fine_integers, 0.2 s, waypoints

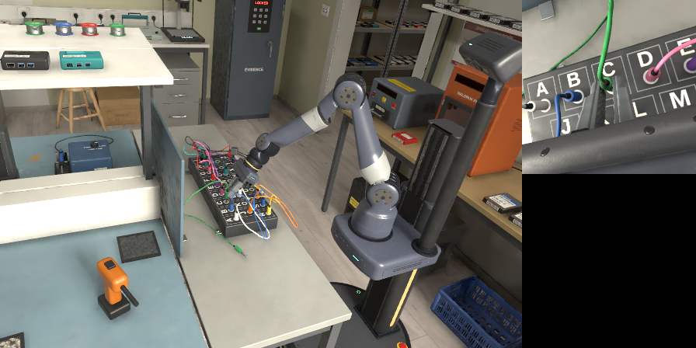R 517 -264 93, 58 -1 -81, -1 -100 0, 12. Base. Camera 997 852 924, -40 -75 -52, -91 41 12
51709,-26390,9301,29855,-206,9603,1201,0,0,0

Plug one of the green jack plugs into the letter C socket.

51737,-26403,8067,29876,-208,9598,37,7,12,-1
